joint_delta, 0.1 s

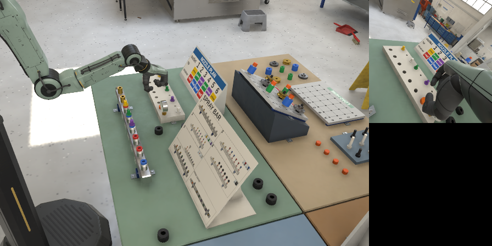R joints 28 7 102 16 -72 -23, 586 -190 132, 5 0 -100, 100 -8 5, 12, tips 22 35 129, 24 79 130, 8 53 90, -13 49 79. Torso joints 823. Base. Camera -339 -1176 977, 60 52 -61, 67 -74 3

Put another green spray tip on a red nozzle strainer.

R448538427465552550501t500500500i500500500m500500500r500500500 B500500500
